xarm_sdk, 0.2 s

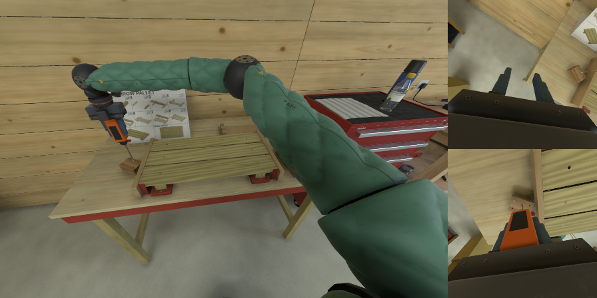R 729 345 208, -2 -1 -100, 4 -100 0, 42. L 500 661 302, 51 18 -84, 34 -94 0, 46. Base. Head -9 39. Camera 144 -5 552, 76 -12 -63, -16 -99 1
right.set_servo_cartesian([728.7, 344.8, 208.0, 179.7, 1.0, 2.2])
right.set_gripper_position(323)
left.set_servo_cartesian([500.1, 661.5, 301.6, 180.0, -32.8, 19.6])
left.set_gripper_position(354)
base.move(0.0, 0.0, 0.0)
head.move(-8.9, 39.0)

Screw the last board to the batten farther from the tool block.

right.set_servo_cartesian([729.7, 343.3, 245.6, 179.8, 0.9, 2.1])
right.set_gripper_position(246)
left.set_servo_cartesian([499.5, 661.4, 302.2, 180.0, -32.9, 19.6])
